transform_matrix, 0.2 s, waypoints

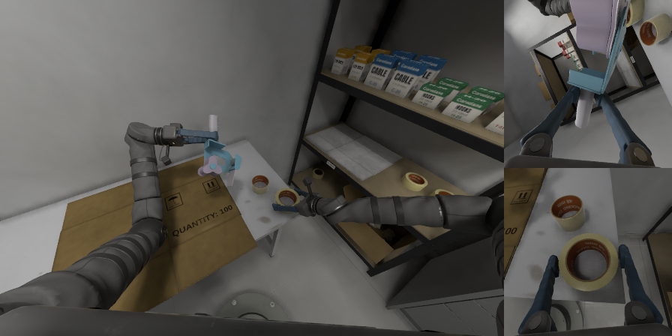R 527 -130 33, 57 48 -67, 65 -76 0, 123. L 598 168 307, 14 -98 -10, 55 16 -82, 22. Camera 100 4 677, 69 4 -72, 5 -100 0
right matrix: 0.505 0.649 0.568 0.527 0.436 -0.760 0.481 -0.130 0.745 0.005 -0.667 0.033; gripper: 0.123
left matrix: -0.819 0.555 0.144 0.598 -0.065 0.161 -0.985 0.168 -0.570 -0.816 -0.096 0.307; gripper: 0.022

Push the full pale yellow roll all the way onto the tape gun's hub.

right matrix: 0.506 0.649 0.568 0.527 0.429 -0.761 0.487 -0.130 0.748 -0.002 -0.663 0.032; gripper: 0.091
left matrix: -0.820 0.554 0.144 0.598 -0.066 0.159 -0.985 0.168 -0.568 -0.817 -0.094 0.307; gripper: 0.000
